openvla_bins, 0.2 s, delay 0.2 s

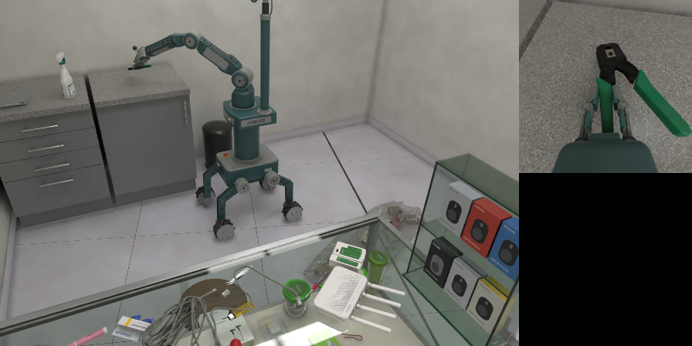R -823 -703 2756, -50 19 84, 78 -33 54, 18. Base. Camera 937, 0 -85 -53

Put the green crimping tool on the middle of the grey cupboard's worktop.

126 128 131 128 129 129 0 128 128 128
